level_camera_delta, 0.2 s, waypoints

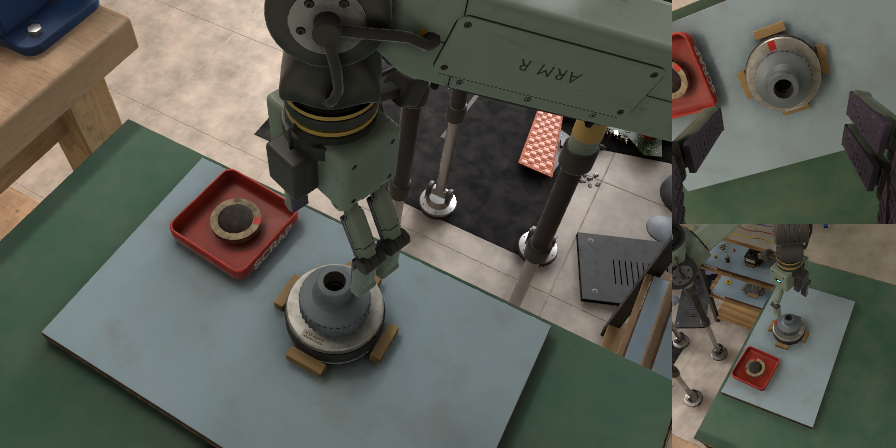R -4 469 316, 0 100 0, 65 0 -76, 90. Camera 652, 0 82 57, 100 1 0

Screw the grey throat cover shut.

done
